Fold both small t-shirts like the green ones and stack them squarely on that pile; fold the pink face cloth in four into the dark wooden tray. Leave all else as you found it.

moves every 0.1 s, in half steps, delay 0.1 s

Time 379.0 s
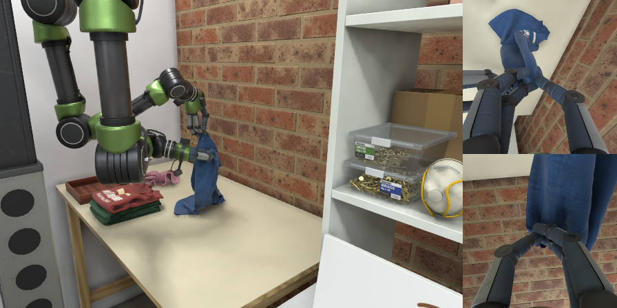C516 R479585541571531563434500575000t500497644i512498644m488504648e436557434 L472565561521592534548460578000t500501643i512476647m488492647e374557521

hold
hold
hold
hold
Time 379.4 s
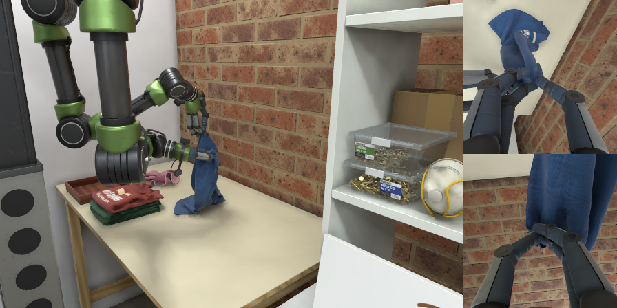C516 R479585541571531563434500575000t500497644i512498644m488504648e436557434 L472565561521592534548460578000t500501643i512476647m488492647e374557521

hold
hold
hold
hold
hold
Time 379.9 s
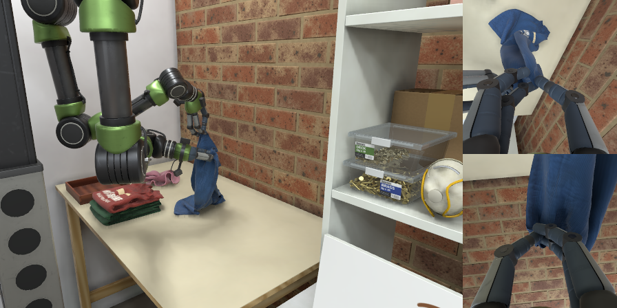C516 R479585541571531563434500575000t500497644i512498644m488504648e436557434 L472565561521592534548460578000t500501643i512476647m488492647e374557521

hold
Lt500505502i500505500m500502499
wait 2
Li500505500
Lt500501501i500505500
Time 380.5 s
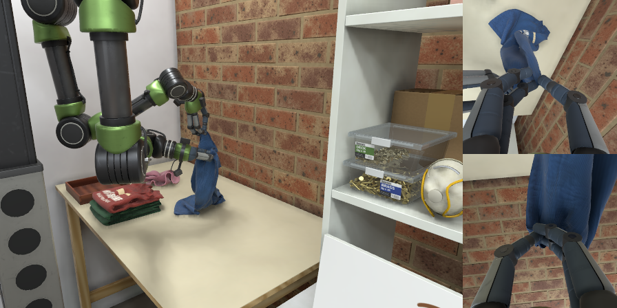C516 R479585541571531563434500575000t500497644i512498644m488504648e436557434 L472565561521592534548460578003t500506645i512480647m488491648e374557521

Li500505500
Li500505500
Li500505500
Li500505500
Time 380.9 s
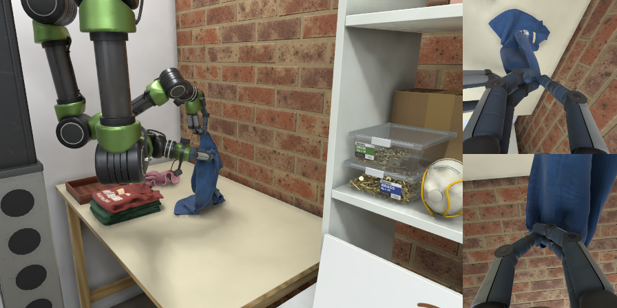C516 R479585541571531563434500575000t500497644i512498644m488504648e436557434 L472565561521592534548460578001t500507646i512485647m488492647e374557521

Li500505500
Li500505500
Li500505500
Li500505500
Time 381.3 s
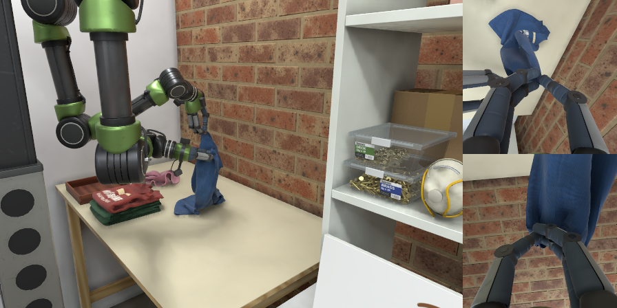C516 R479585541571531563434500575000t500497644i512498644m488504648e436557434 L472565561521592534548460578000t500507646i512491647m488492647e374557521

Li500506499
Li500506499
Lt500498499i500503500
Lt500486493i500508496m500511495
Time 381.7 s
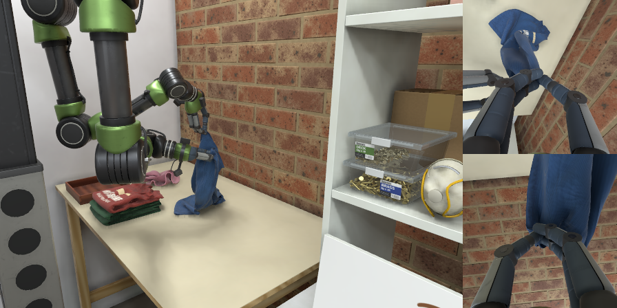C516 R479585541571531563434500575000t500497644i512498644m488504648e436557434 L472565561521592534548460578000t500507646i512497646m488492647e374557521

Lt500475485i500517490m500520490
Lt500469479i500523486m500526486
R503496492496500500500 Li500521487
R509490480489498500500 L497498497500502500500t500474482m500525486
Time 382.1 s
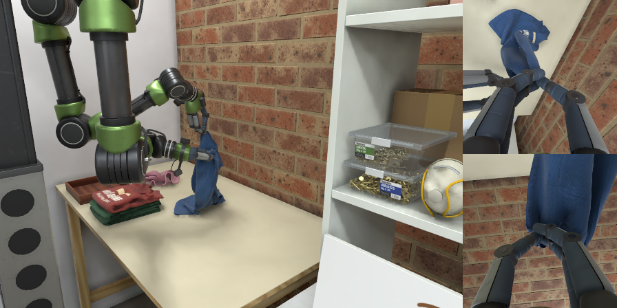C516 R479585541571531563434500575000t500497644i512498644m488504648e436557434 L472565561521592534548460578000t500502643i512500645m488494647e374557521

R518484468482494502500 L496498494
R523480461478492501500 L494496493497504501500
R525476456476492502500 L492496493
R523476455474490501500 L492496493497504501500
